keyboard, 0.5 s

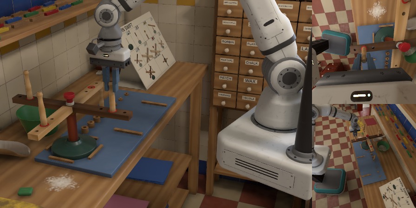R -138 479 1178, -1 100 1, -93 -1 36, 16. Base. Camera 1539, 0 41 91, 100 1 0

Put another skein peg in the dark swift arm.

> a1 s1 x16
